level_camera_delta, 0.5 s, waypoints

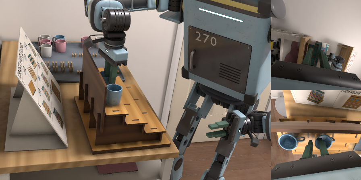R -23 534 1090, -2 100 3, -54 -4 84, 22. L 344 666 1036, -90 -1 -43, 1 -100 1, 24. Base. Camera 724, 5 46 89, 99 -12 0

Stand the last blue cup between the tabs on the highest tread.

R485455538500494500500 L500500500
